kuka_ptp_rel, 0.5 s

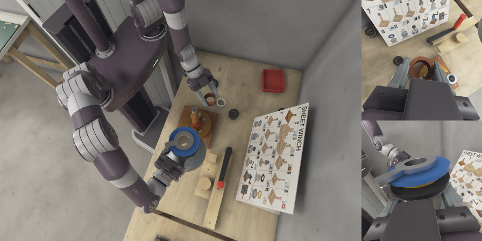R joints 28 53 20 79 -116 -98 25, 465 -175 319, 2 100 -8, 100 -2 1, 74. L joints -18 2 55 114 -1 -35 -5, 432 62 245, 66 -23 -72, -39 -92 -6, 51. Torso joints 889. Base. Camera 619 -305 1033, -28 26 -92, 84 54 -11

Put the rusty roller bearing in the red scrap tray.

R: PTP_REL {A1 0.05, A2 -0.08, A3 0.05, A4 0.10, A5 -0.05, A6 0.00, A7 -0.09}
R: GRIP(64.8)
L: PTP_REL {A1 14.90, A2 11.79, A3 1.00, A4 -11.59, A5 0.19, A6 -1.12, A7 -0.55}
L: GRIP(41.2)
